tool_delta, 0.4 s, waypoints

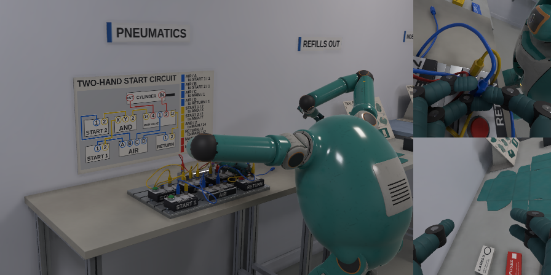R 534 413 2206, 31 42 86, 81 36 -47, 70, tips 0 -44 144, 12 43 146, -12 43 145. L 181 563 1740, 81 49 33, 52 -34 -78, 0, tips 0 8 129, 12 -13 131, -12 5 128. Base. Camera 1489, 0 24 97, 100 -2 0

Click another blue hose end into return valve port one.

R500500500500500500499t500501500i500500500m500500500 L487494508500500499500t500482486i500520489m500510492 B500500500
